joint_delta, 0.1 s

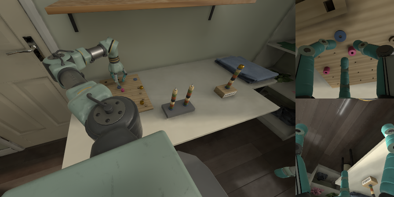R joints 116 18 -103 100 -96 98 138, 450 -33 227, 0 0 -100, 0 100 0, 142, tips 0 -82 147, 71 41 147, -71 41 147. L joints 95 118 -97 83 -125 105 -59, 111 737 71, 0 -1 -100, 99 15 0, 39, tips 0 27 146, 24 -14 147, -24 -14 146. Torso joints 255. Base. Head 67 46. Camera 54 78 551, 27 64 -72, 92 -38 0

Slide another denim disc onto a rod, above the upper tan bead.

R500500500500500500500500 L504498483472508478484501t500500500i500500500m500500500 B500500500 E499500
